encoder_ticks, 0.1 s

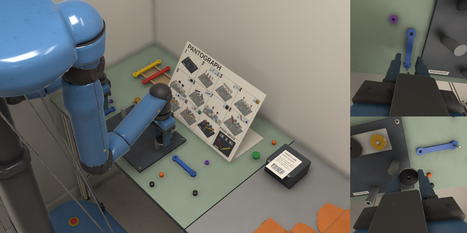R joints -11 -7 109 0 -102 11, 382 -157 886, 0 -1 -100, 0 -100 1, 42. L joints -8 -14 107 0 -94 5, 346 178 843, 0 0 -100, -5 -100 0, 34. Torso joints 780. Base. Camera -340 -1011 2146, 47 51 -72, 74 -67 0
1918,1963,3293,2043,888,2178,42,1958,1891,3270,2048,982,2104,34,780,0,0,2048

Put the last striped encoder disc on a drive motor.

1842,2023,3251,2048,869,2256,32,1958,1891,3270,2048,982,2103,34,780,0,0,2048
